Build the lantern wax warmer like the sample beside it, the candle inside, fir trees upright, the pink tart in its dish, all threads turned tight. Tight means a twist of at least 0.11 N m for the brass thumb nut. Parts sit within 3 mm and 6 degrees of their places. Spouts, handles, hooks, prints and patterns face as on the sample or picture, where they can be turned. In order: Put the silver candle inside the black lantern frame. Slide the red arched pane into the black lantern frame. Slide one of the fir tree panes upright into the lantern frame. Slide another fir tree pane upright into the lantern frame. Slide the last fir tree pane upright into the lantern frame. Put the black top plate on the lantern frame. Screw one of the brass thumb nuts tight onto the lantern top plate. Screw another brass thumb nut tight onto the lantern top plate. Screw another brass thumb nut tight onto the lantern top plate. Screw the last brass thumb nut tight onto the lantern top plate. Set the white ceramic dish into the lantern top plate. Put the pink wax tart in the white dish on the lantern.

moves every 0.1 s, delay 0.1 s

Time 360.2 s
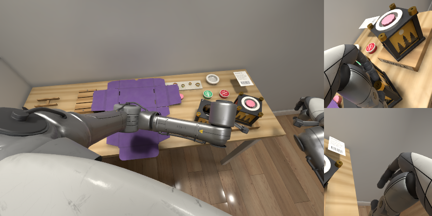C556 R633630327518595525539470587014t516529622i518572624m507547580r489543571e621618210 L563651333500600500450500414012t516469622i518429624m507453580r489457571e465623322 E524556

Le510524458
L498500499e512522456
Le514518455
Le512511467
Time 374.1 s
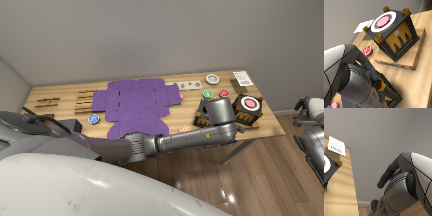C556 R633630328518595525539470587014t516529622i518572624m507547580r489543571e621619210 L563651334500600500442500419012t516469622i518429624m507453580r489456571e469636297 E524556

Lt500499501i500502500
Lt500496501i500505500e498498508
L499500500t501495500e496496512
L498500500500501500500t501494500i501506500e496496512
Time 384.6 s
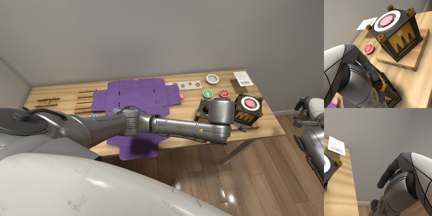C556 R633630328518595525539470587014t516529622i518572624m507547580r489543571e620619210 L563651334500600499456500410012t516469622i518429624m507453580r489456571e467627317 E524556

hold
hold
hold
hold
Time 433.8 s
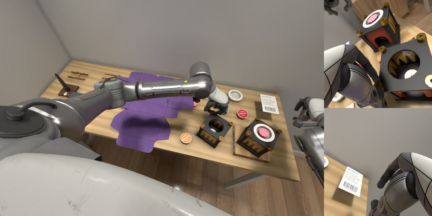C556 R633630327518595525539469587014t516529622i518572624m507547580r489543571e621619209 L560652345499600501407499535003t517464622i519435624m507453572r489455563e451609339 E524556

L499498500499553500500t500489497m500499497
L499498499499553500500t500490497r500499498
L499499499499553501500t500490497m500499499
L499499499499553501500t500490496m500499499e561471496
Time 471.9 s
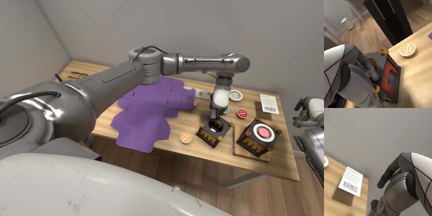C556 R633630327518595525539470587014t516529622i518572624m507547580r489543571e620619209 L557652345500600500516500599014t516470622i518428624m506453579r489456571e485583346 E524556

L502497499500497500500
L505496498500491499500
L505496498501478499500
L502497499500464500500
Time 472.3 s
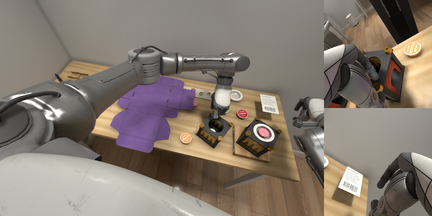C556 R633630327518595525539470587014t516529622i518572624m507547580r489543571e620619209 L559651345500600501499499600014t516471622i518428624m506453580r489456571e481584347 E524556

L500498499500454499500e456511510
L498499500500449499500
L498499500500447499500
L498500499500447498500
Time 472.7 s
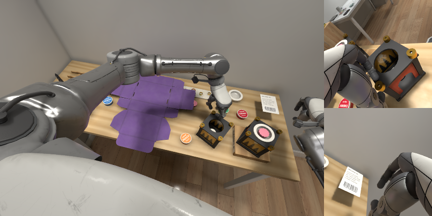C556 R633630327518595525539469587014t516529622i518572624m507547580r489543571e621619209 L560651345498600501440498580014t516471622i518428624m506453580r489456571e466587350 E524556

L499501498500452498500
L499501498500460498500
L499501499500473498500
L498501499501484498500
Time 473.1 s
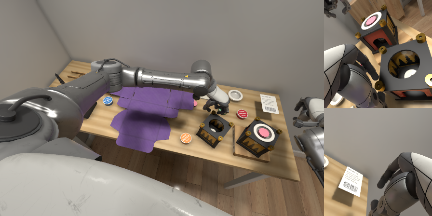C556 R633630327518595525539470587014t516529622i518572624m507547580r489543571e621619209 L560652345499600500403499526014t516471622i518428624m506453580r489456571e450595348 E524556

L496501499501493499500
L494500500
L493499501
L492499500500500500500
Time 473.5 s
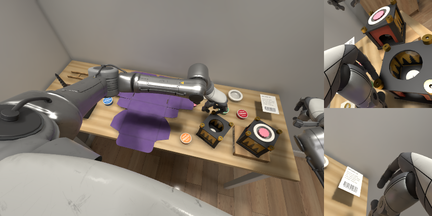C556 R633630327518595525539470587014t516529622i518572624m507547580r489543571e621619209 L559652345500600500401500516014t516471622i518427624m506453580r489456571e447599346 E524556

L492500500
L492500501i500504499
L493500501i501507498
Li501509498
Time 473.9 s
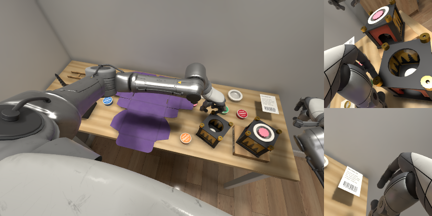C556 R633630327518595525539470587014t516529622i518572624m507547580r489543571e620619209 L556652345500600500401500516016t516470622i517423625m506453580r489456571e444599346 E524556

Li501509498
Li501509498
Li501509498
hold
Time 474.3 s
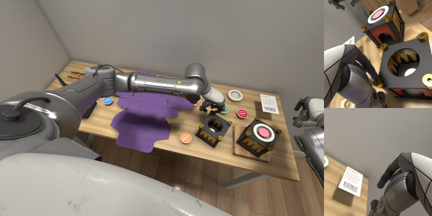C556 R633630327518595525539470587014t516529622i518572624m507547580r489543571e620619209 L556652345500600500401500516015t516470622i517426624m506453580r489456571e444599346 E524556

Li501508498
hold
hold
Li501506498
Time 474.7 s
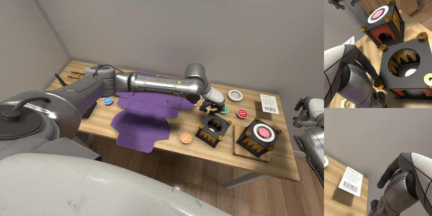C556 R633630327518595525539470587014t516529622i518572624m507547580r489543571e620619209 L556652345500600500401500516013t516470622i518429624m506453580r489456571e444599346 E524556

hold
hold
Li500504498
Li500503498
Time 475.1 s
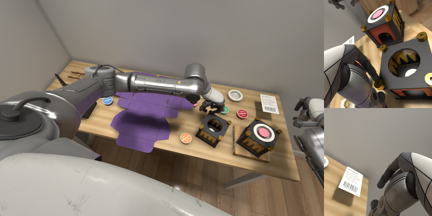C556 R633630327518595525539470587014t516529622i518572624m507547580r489543571e620619209 L556652345500600500401500516012t516471622i518431623m506453580r489456571e444599346 E524556

hold
Rt500499502i500502503m500500502 Li500501499
Rt498491508i500513509m499499514
Rt495476512i502526512m498516539
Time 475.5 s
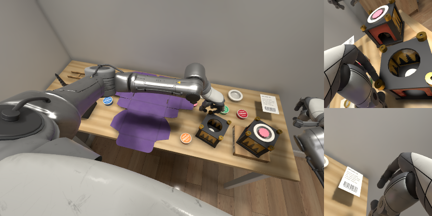C556 R633630327518595525539470587016t516529623i518574626m507547581r489543571e621619209 L556652345500600500401500516012t516471622i518431623m506453580r489456571e444599346 E524556

Rt494467509i504533508m499548551 Li499500500
Rt495471503i507526502m501563539
Ri506513499m502545516 Li500499500
Rt499492498i504504499m502526501 Li500498500
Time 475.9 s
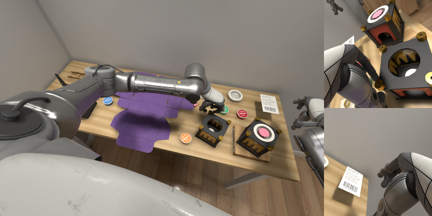C556 R633630327518595525539470587093t509495634i523610636m506597636r489543571e621619209 L556652346500600500401500516013t516471622i518430623m506453580r489456571e444599346 E524556

Li500498501
Rt500501500i501500500m500500499
R496501507501500500500t501505500i500496500m500496500 L501494499
R491504517502500500500i500495500 L503486499
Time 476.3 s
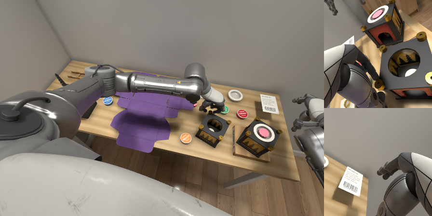C556 R633630328518595526539469587103t509491633i525611635m507610635r489543571e621619209 L556652346500600500401500516014t516471622i518428624m506453580r489456571e444599346 E524556

R487508527502500500500t500504501i500499501m500498501 L498477502501498498500
R484512535503501501500t500501500i500499500 L488471508503494496500
R481514540504501501500 L477474514505490493500
R480514541503500501500 L470483519507487491500
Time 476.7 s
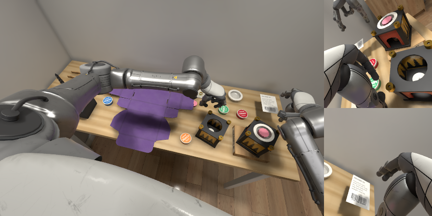C556 R627635341517594529541467585095t510496634i525607636m507607636r489543571e615623219 L554641348504600504401504510014t516471622i518428624m506453580r489456571e441597347 E524556

R480516541502500501500t500499500 L467489521508486491500
R481518541502501501500 L466491521507485491500
R482519541500501502500 L465492522507484491500
R482519541496501503500 L464492523506483492500
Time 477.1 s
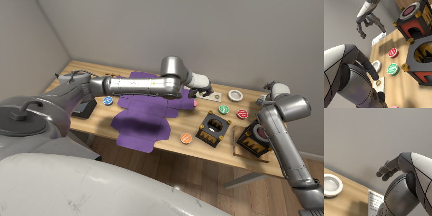C556 R620643360515594531542466584095t510495634i525607635m507606636r489543571e607627235 L540636358516597516402518489014t516471622i518428624m506453580r489456571e423602341 E524556

R483519540492501503500e487487549 L462493523505483493500
R485519539488501504500 L460494524503482494500
R487518534485501504500 L459494524502481496500
R488515530484501504500 L457494525501480497500
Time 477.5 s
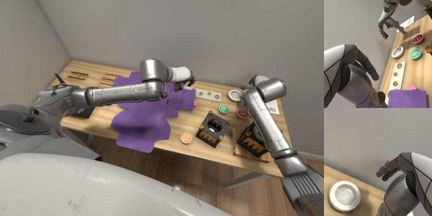C556 R613652377509598516545481588095t510495634i525607635m507606636r489543571e601622256 L524633370520594526411529465014t516471622i518428624m506453580r489456571e409608330 E524556

R491511523487501503500 L457494524500480497500
R493507516491500502500 L457494524499481497500
R496504508495500501500 L456495523499481498500
L456496523499480498500
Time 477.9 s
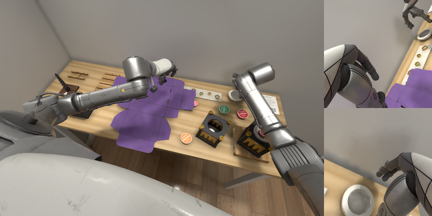C556 R609657386505600498546499589095t510495634i525607635m507606636r489543571e595612274 L505630381517594530426532441014t516471622i518428624m506453580r489456571e399610321 E524556

L455497523499480499500
L454498522498480499500
L453500522498480498500
L454501521498481498500
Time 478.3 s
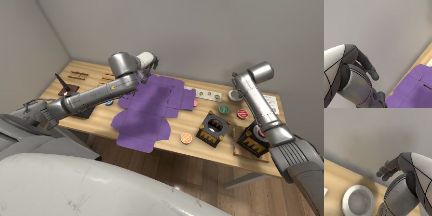C556 R609657386505600498546500589095t510495634i525607635m507606636r489543571e594611276 L485629392511594531447532421014t516471622i518428624m506453580r489456571e393611314 E524556

L461501517498484499500
L470500513499488500500
L482500507500492500500
hold
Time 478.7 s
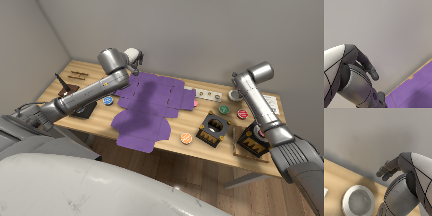C556 R609657386505600498546500589095t510495634i525607635m507606636r489543571e594611276 L470629399506595531466531411014t516471622i518428624m506453580r489456571e389611310 E524556

L500500499
hold
hold
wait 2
L502498498
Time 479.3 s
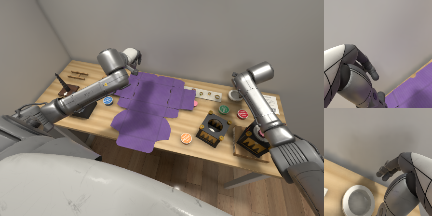C556 R609657386505600498546500589095t510495634i525607635m507606636r489543571e594611276 L469630400506595531467531411014t516471622i518428624m506453580r489456571e389611309 E524556

L503498498
hold
hold
hold
R497509501
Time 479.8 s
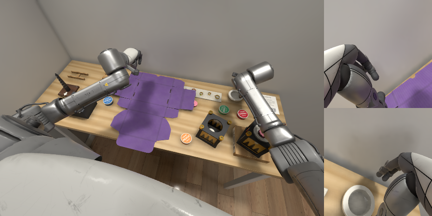C556 R609657386505600498546500589095t510495634i525607635m507606636r489543571e594611276 L470630400505595531467531411014t516471622i518428624m506453580r489456571e390612310 E524556

R495519503
R495524502
R498523500500500500500
R499519498
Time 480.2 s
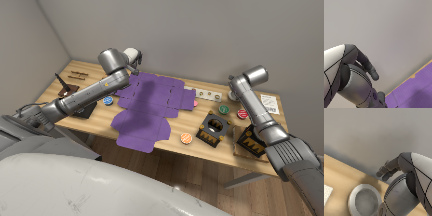C556 R608665388505600498546500589095t510495634i525607635m507606636r489543571e591612277 L470630400505595531467531411014t516471622i518428624m506453580r489456571e390612310 E524556

R500513498
R501507498
hold
hold
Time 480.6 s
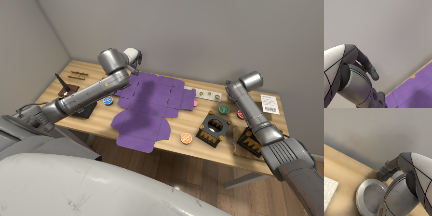C556 R608671388505600497546500589095t510495634i525607635m507606636r489543571e588612278 L470630400505595531467531411014t516471622i518428624m506453580r489456571e390612310 E524556

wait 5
Rt501503500i500497500m500497500
Rt501505500i500495500m500496500
Rm500496500
Rt501505500i500496500m500496500
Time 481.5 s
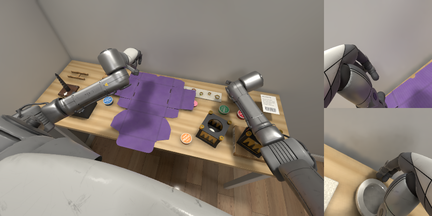C556 R608671388505600497546500589087t510500634i525602636m507603636r489543571e589612278 L470630400505595531467531411014t516471622i518428624m506453580r489456571e390612310 E524556

Rt501505500i500496500m500496500
Rt501505500i500495500m500495500
Rt501505500i501495500m500495500
Rt500501500i501495500m500495500
Rt500505500i500499500m500499499
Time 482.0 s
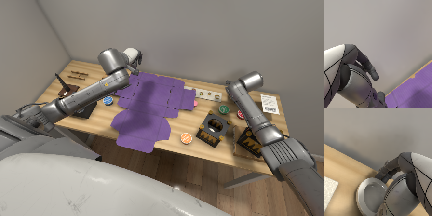C556 R608671388505600497546500589078t511504634i525597635m507599636r489543571e589612278 L470630400505595531467531411014t516471622i518428624m506453580r489456571e390612310 E524556

Rt501514500i499496500m500496499r500500497
Rt501523499i499493500m500493499
Rt501522499i499490500m500490499r500500497
Rt501522499i499488500m500487499r500500497
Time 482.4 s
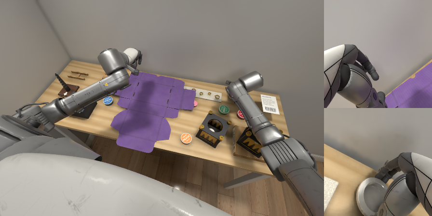C556 R608671388505600497546500589076t511506634i526597635m507598635r489544569e589612278 L470630400505595531467531411014t516471622i518428624m506453580r489456571e390612310 E524556

Rt501522499r500500497
Rt501522499r500500497
Rt501522499r500501497
Rt501523499r500501497
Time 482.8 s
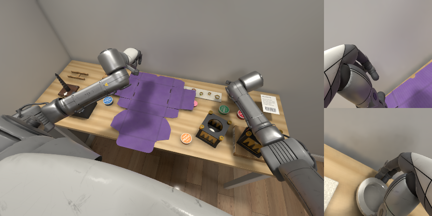C556 R608671388505600497546500589075t511506634i526596635m507598635r489544565e588612278 L470630400505595531467531411014t516471622i518428624m506453580r489456571e390612310 E524556

R500491498t501523499r500501497
R500479498t501523499r500501497
R497472494503497499500t501523498
R492470487508492498500t501523498r500501499
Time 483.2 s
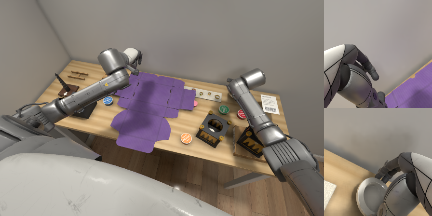C556 R607664387506600499544498590075t511506634i526596635m507598635r489545561e591613275 L470630399506595531467531411014t516471622i518428624m506453580r489456571e390611309 E524556

R489473480511488497500t501523498r500501499e520518466
R488477478512487497500t501522498e520517464
R486481477512486497500t501522499e517515464
R484482475511485497500t501522499e516513464
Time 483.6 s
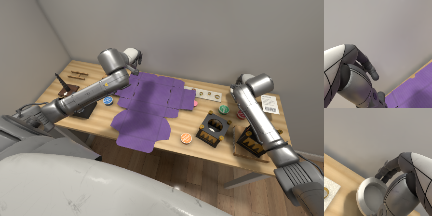C556 R602655381509598516529482594075t511506634i526596635m507598635r489546560e597620263 L470630400506595531467531411014t516471622i518428624m506453580r489456571e390611310 E524556

R481481471510485497500t501523499e517510464
R478481467508484497500t501523498m500489499
R475481463505483497500t501523498
R473482460503482496500t501523498
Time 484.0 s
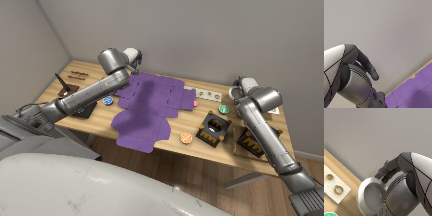C556 R593646368509595531505468595075t511506634i526596635m507598635r489546560e605625246 L470630400506595531467531411014t516471622i518428624m506453580r489456571e390611310 E524556

R471483459501482496500t501523499
R470485458499482497500t501522499
R470486459497482497500t501522499
R471488460496482497500t501523498e527479488
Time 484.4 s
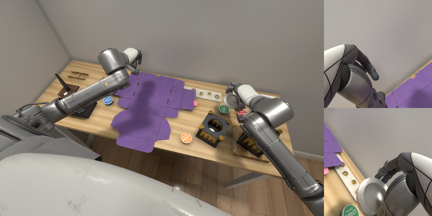C556 R580639351507594534478468592075t511506634i526596635m507598635r489546560e614623234 L470630400506595531467531411014t516471622i518428624m506453580r489456571e390611310 E524556

R474492464494482497500t501523498
R477496468492482497500t501523498
R481499474490483497500t501523499
R485503480488484498500t501522499
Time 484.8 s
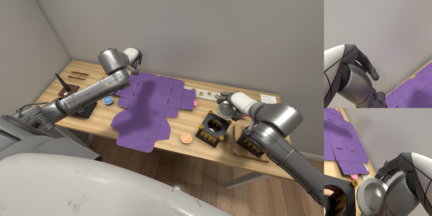C556 R568637337504596527453478585075t511506634i526596635m507598635r489546560e624614230 L470630400505595531467531411014t516471622i518428624m506453580r489456571e390612310 E524556

R488505485488485498500t501522499
R490507488488487498500t501523498
R492506490489489498500t501523498
R494505492491491499500t501523498
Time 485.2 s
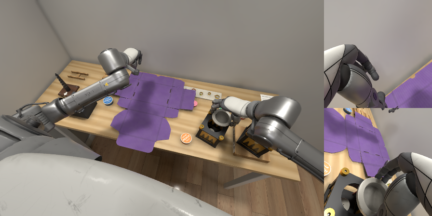C556 R563640330504599511435494576075t511506634i526596635m507598635r489546560e631604236 L470630400505595531467531411014t516471622i518428624m506453580r489456571e390612310 E524556

R496502494494494499500t501522499
R498500497t501522499
R500499499t501522499
Rt501523498
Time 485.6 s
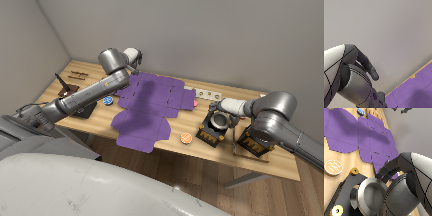C556 R562641328504600504430500571075t511506634i526596635m507598635r489546560e632599241 L470630400505595531467531411014t516471622i518428624m506453580r489456571e390612310 E524556

Rt501523498
R498502499500499501500t501523498
R494508498500498501500t501522499
R493512497500498501500t501522499
R495512498t501522499
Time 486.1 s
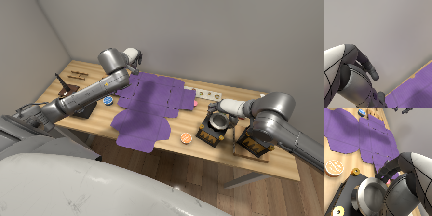C556 R560643328503600504429500570075t511506634i526596635m507598635r489546560e631600241 L470630400505595531467531411014t516471622i518428624m506453580r489456571e390612310 E524556

R497510498500499501500t502523498
R499508498t502523498
R500506499t502523498
R501505499t502522499
